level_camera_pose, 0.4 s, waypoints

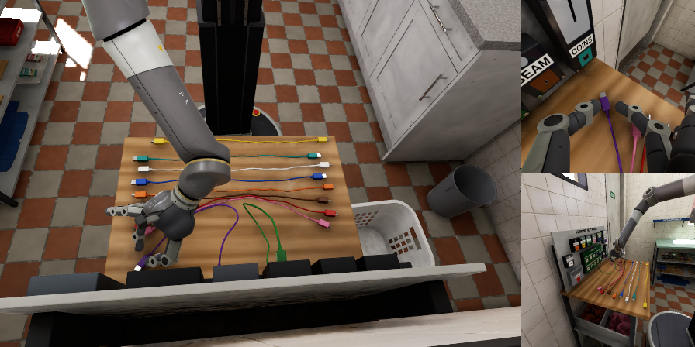R -188 724 166, -51 73 -46, -65 2 76, 24, tips 0 -25 176, 30 125 157, 0 22 178, -30 124 157. Camera 1565, 10 88 47, 99 -11 0
R453681292449573454435502576024t500500500i500500500m500500500r500500500

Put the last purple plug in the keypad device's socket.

R453686290450573453433502574024
